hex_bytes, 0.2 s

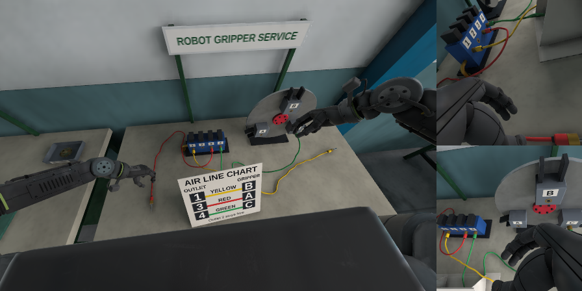R 244 356 275, -68 65 -35, 7 53 84, 27, tips 13 19 104, 20 59 106, 5 59 105, -8 34 55, -18 33 50. L -311 631 204, 4 96 -28, -75 -15 -65, 27, tips 12 -20 104, 20 -59 105, 5 -59 105, -8 -34 55, -18 -33 50. Base. Camera 702, 0 84 53, 100 0 0

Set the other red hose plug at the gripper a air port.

800800800800800800A968008008008008008008008008008008008008008008008C289286F8616ADA4CA9F800800800800800800800800800800800800800800800800800800
